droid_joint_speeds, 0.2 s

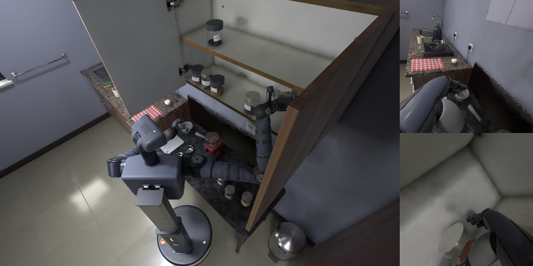R joints 78 106 -27 101 -128 79 -65, 358 -688 845, 94 -22 -25, -22 -98 1, 96, tips 15 -12 123, 21 104 125, 4 105 125, -12 106 121, -28 102 103. L joints 50 3 -62 118 -3 -104 117, 507 -95 461, 45 -61 -66, -81 -59 -1, 96, tips 15 13 123, 21 -101 126, 4 -106 125, -13 -107 121, -28 -103 103. Torso joints 856. Camera -476 -331 1513, 65 9 -75, 4 -100 -8

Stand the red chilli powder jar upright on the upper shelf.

[-0.15, -0.15, 0.10, -0.14, -0.06, -0.03, -0.09, 0.00, 0.000, 0.000, 0.000, 0.000, 0.000, 0.000, 0.000, 0.000, 0.000, 0.000, 0.000, 0.000, 0.000, 0.000, 0.000, 0.00, 0.00, 0.00, 0.01, 0.00, -0.01, 0.00, 0.00, 0.000, 0.000, 0.000, 0.000, 0.000, 0.000, 0.000, 0.000, 0.000, 0.000, 0.000, 0.000, 0.000, 0.000, 0.000, 0.000]
